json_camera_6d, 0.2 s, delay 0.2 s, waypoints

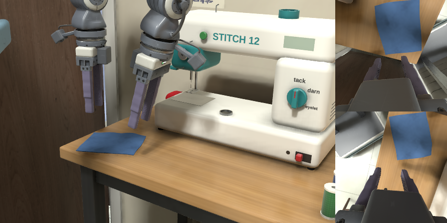R -55 13 844, -24 88 40, 42 -27 86, 42. L -170 -18 971, -1 94 33, -23 32 -92, 42. Camera 1148, 1 -94 -33
{"right": {"position": [-0.055, 0.013, 0.844], "rotation": [-0.874, -0.378, 0.306, 0.421, -0.275, 0.864], "gripper": 0.042}, "left": {"position": [-0.170, -0.018, 0.971], "rotation": [0.972, 0.087, -0.217, -0.234, 0.319, -0.918], "gripper": 0.042}}

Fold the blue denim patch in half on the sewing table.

{"right": {"position": [-0.077, 0.037, 0.933], "rotation": [-0.907, -0.388, 0.166, 0.299, -0.312, 0.902], "gripper": 0.042}, "left": {"position": [-0.165, 0.032, 0.960], "rotation": [0.964, 0.098, -0.249, -0.267, 0.316, -0.910], "gripper": 0.042}}
